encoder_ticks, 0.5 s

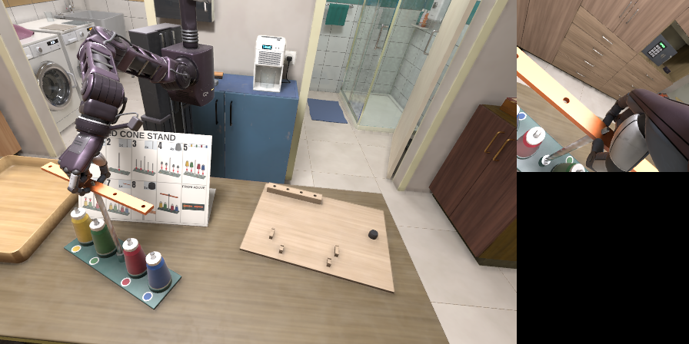R joints 13 122 -42 66 -83 60 -118, 230 -715 1114, 1 0 -100, -6 -100 0, 11, tips 15 23 91, 15 55 91, 5 38 53, -9 36 47, -18 35 43. Torso joints 648. Base. Camera 679 -1009 1516, -23 76 -61, 94 34 7
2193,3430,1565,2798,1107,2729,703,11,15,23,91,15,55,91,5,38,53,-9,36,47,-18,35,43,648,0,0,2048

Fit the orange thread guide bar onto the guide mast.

2193,3429,1564,2800,1106,2728,705,20,14,17,90,13,60,91,5,38,53,-9,35,48,-18,35,42,648,0,0,2048
